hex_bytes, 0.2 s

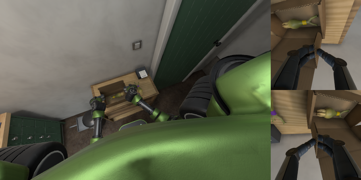R -84 838 387, -48 75 45, -77 -12 -62, 0, tips 0 -8 144, 12 8 146, -12 7 145. L -313 838 298, 4 76 65, -99 12 -7, 0, tips 0 10 144, 12 -7 146, -12 -5 145. Base. Camera 1027, 0 92 40, 100 0 0

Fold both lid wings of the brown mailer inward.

8E08197FF85B5E576CFFF8008008008008008008008008008D27E17FD7A45F4882FFF80080080080080E7FA8007E580E800800800
